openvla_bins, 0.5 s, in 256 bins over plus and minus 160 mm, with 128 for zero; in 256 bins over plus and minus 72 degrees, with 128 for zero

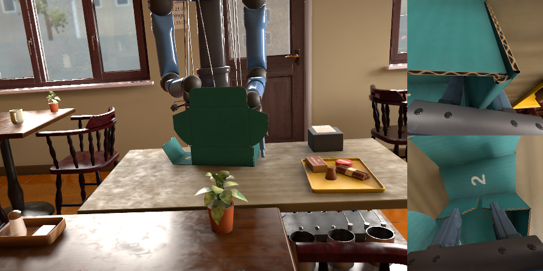R -34 17 1490, 6 98 18, 27 -19 94, 52. L 207 76 1425, 6 97 -23, 93 -14 -33, 37. Base. Camera 484, -7 -96 -26

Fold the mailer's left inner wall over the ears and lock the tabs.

128 123 127 128 128 128 141 121 121 131 137 124 135 67 128 128 128
